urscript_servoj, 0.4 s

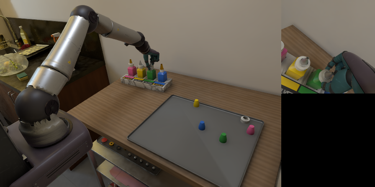R joints -17 61 -13 59 9 24 4, 778 130 120, 1 -1 -100, 100 5 1, 17, tips 12 25 125, 18 68 126, 6 45 69, -10 42 62, -22 40 56. Torso joints 771. Base. Camera -98 -552 627, 63 57 -53, 62 -78 -11
servoj([-0.2911, 1.0655, -0.2217, 1.0267, 0.1568, 0.4122, 0.0740])
rq_move(210)
set_thumb([0.012, 0.025, 0.125])
set_index([0.018, 0.068, 0.126])
set_middle([0.006, 0.045, 0.069])
set_ring([-0.010, 0.042, 0.062])
set_little([-0.022, 0.040, 0.056])
set_torso([0.771])
set_base([0.000, 0.000, 0.0000])

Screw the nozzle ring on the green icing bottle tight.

servoj([-0.2922, 1.0648, -0.2231, 1.0260, 0.1567, 0.4142, 0.0756])
rq_move(194)
set_thumb([0.017, 0.020, 0.124])
set_index([0.014, 0.073, 0.126])
set_ring([-0.010, 0.042, 0.061])
set_little([-0.022, 0.040, 0.055])
